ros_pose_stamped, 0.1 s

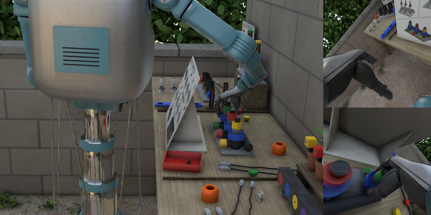R 294 -479 71, 0 0 -100, 46 89 0, 51, tips 15 14 124, 22 80 125, 4 80 125. L 282 -35 94, 0 0 -100, -100 0 0, 96, tips 15 12 123, 21 -106 124, 4 -106 125. Base. Camera -1495 -416 670, 94 11 -31, 13 -99 2
right_pose: {position: {x: 0.2939, y: -0.4786, z: 0.0711}, orientation: {x: -0.237, y: -0.971, z: 0.001, w: 0.001}}
right_gripper: {position: 0.0514}
right_thumb: {thumb_x: 0.0147, thumb_y: 0.0137, thumb_z: 0.1245}
right_index: {index_x: 0.0222, index_y: 0.0800, index_z: 0.1254}
right_middle: {middle_x: 0.0042, middle_y: 0.0800, middle_z: 0.1254}
left_pose: {position: {x: 0.2816, y: -0.0351, z: 0.0941}, orientation: {x: 0.707, y: -0.707, z: 0.000, w: 0.000}}
left_gripper: {position: 0.0960}
left_thumb: {thumb_x: 0.0151, thumb_y: 0.0119, thumb_z: 0.1231}
left_index: {index_x: 0.0212, index_y: -0.1056, index_z: 0.1243}
left_middle: {middle_x: 0.0041, middle_y: -0.1062, middle_z: 0.1253}
base: {forward: 0.0000, left: 0.0000, turn_left: 0.000}

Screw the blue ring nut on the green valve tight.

right_pose: {position: {x: 0.2941, y: -0.4781, z: 0.0711}, orientation: {x: -0.442, y: -0.897, z: 0.000, w: 0.001}}
right_gripper: {position: 0.0373}
right_thumb: {thumb_x: 0.0167, thumb_y: 0.0240, thumb_z: 0.1230}
right_index: {index_x: 0.0202, index_y: 0.0728, index_z: 0.1243}
right_middle: {middle_x: 0.0041, middle_y: 0.0748, middle_z: 0.1243}
left_pose: {position: {x: 0.2819, y: -0.0351, z: 0.0944}, orientation: {x: 0.707, y: -0.707, z: 0.000, w: 0.000}}
